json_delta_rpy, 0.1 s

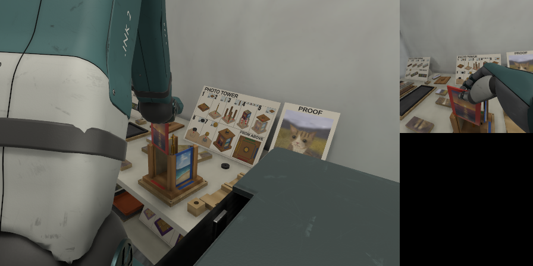R 417 -483 279, 74 -23 -63, -16 -97 18, 0, tips 15 39 125, 21 54 125, 5 52 125. Base. Camera -93 41 535, 52 -76 -39, -81 -58 5

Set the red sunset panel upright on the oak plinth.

{"arm": {"position": {"x": -1.9, "y": 0.2, "z": -0.2}}}
